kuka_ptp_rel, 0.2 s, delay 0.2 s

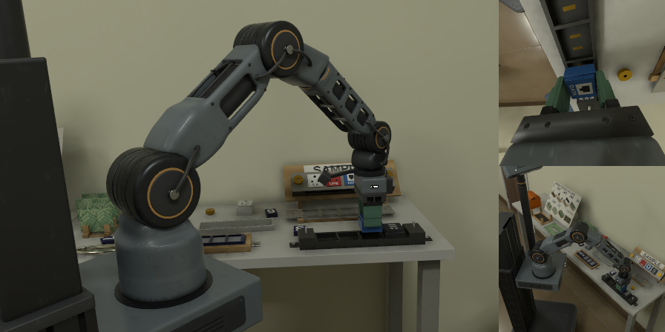R joints 5 46 86 0 48 40, 584 -43 61, 0 0 -100, 70 71 0, 44. Torso joints 489. Base. Camera -324 -649 458, 65 72 -24, 73 -68 -6

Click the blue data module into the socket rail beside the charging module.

PTP_REL {A1 0.09, A2 0.76, A3 -0.44, A4 0.00, A5 -0.31, A6 -0.09}
GRIP(34.3)
